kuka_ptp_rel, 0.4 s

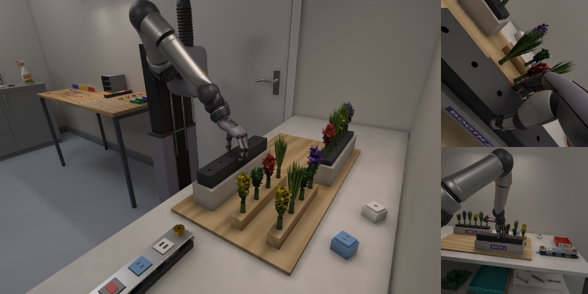R joints 146 38 -1 114 -124 -14 87, 500 -268 119, -2 -2 -100, 100 1 -2, 48, tips 16 10 107, 21 70 108, 2 70 109, -14 69 104. Torso joints 799. Base. Camera 900 -848 453, -57 71 -41, 79 61 -3

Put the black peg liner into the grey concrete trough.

PTP_REL {A1 -3.42, A2 3.18, A3 2.72, A4 -0.84, A5 -3.23, A6 -2.22, A7 0.41}
GRIP(33.0)
